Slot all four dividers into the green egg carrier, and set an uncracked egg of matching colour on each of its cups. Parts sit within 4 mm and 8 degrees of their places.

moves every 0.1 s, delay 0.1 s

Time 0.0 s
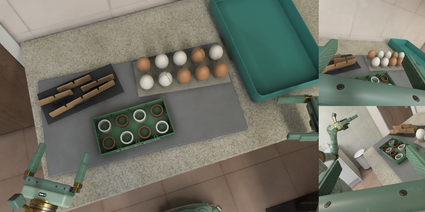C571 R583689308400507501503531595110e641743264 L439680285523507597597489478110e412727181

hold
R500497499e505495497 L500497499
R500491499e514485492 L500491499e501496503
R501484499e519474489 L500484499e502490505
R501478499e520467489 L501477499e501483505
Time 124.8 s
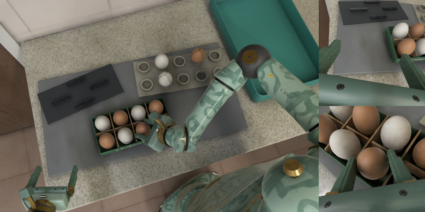C571 R481746316437570534547500588051e562674343 L420721278498553585600500502100e450692165

hold
hold
hold
R500499500500500500507
hold
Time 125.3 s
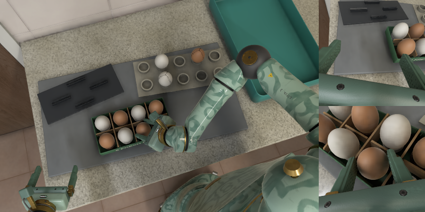C571 R481746316437570534547500588051e562675343 L420721278499553585600500502100e450692165

hold
hold
R500495500
R500487500
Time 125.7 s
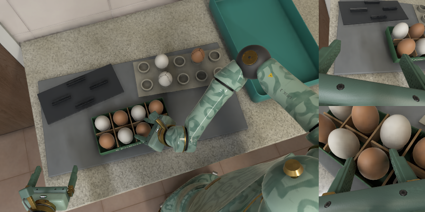C571 R481746316437570534547500588058e562674343 L420721278498553585600500502100e450692165

R501478503
R503472509500501500500
R506472520500502500500
R510481534500503500500
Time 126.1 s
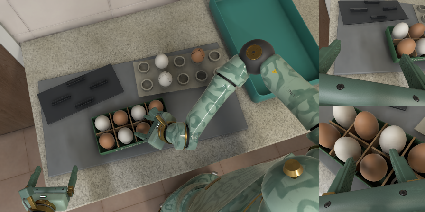C571 R482738318437570534547500588058e563669344 L420721278499553585600500502100e450692165

R513489544500503500500
R514494547500503500500
R513495546500503500500
R513496546500503500500
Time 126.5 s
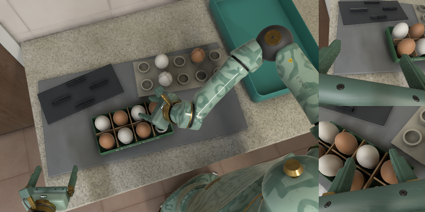C571 R486732334438570536551500586058e574662351 L420721278499553585600500502100e450692165

R514497546500504500500
R514498546500504500500
R514498546500503500500
R514498546500503500500
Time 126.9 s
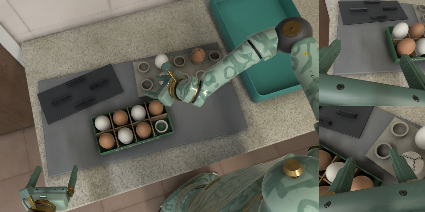C571 R491731353440570539555500584058e585660354 L420721278499553585600500502100e450692165

R514500547500503500500
R513501546500503500500
R512503542500503500500
R511506536500504500500
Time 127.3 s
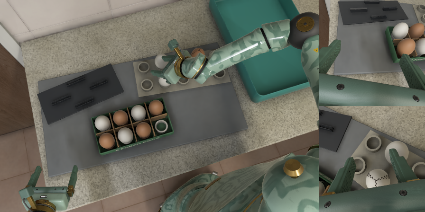C571 R497731375442570542559500581058e593658356 L420721278498553585600500502100e450692165

R508507525
R504503511
R501500503
hold
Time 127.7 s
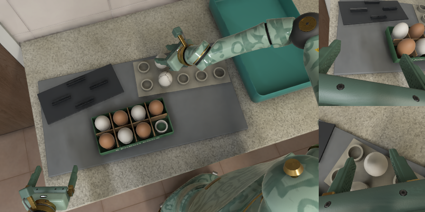C571 R500733384443570543561501579058e594659356 L420721278498553585600500502100e450692165

hold
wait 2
R500500498
hold
hold
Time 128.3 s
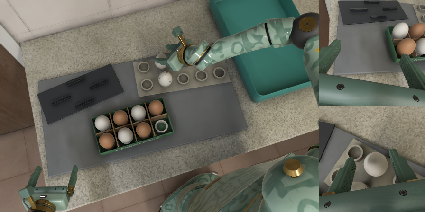C571 R500733384443570543561500579058e594659356 L420721278498553585600500502100e450692165

hold
R498508502501500500503
R496515503
R496520503
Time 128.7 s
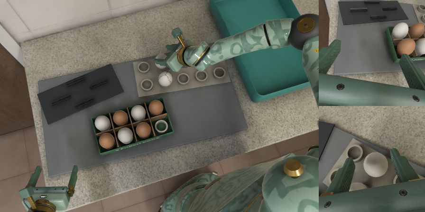C571 R499735384443570544561500579061e593660356 L420721278498553585600500502100e450692165

R497520502
R499520501
R500519500
R500511499
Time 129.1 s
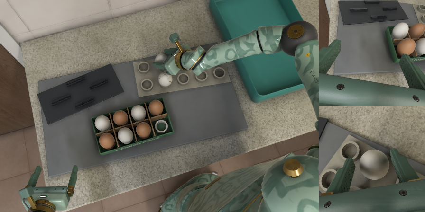C571 R498744385443569544561500579061e590667356 L420721278498553585600500502100e450692165

R500504499
hold
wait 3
R501499501
hold
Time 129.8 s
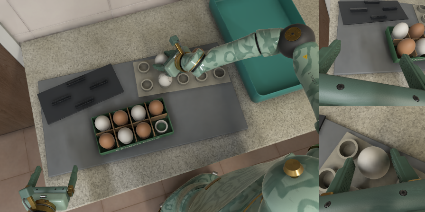C571 R498746385443569544561500579061e590669355 L420721278498553585600500502100e450692165

hold
R500499500
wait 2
R500500499500500500497
hold
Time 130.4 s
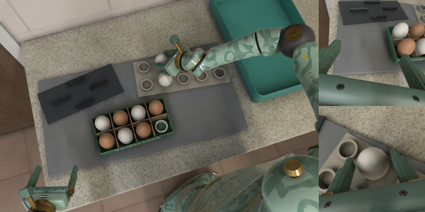C571 R498746385443569544561500579061e590669355 L420721278499553585600500502100e450692165

hold
R501499500500500500497
hold
R500499500500500500497
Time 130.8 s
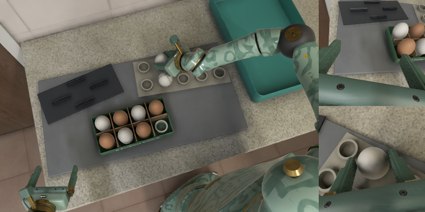C571 R498746385443569544561500579055e590669355 L420721278499553585600500502100e450692165

R500500500
R500500500500500500497
R500495500
R501485500
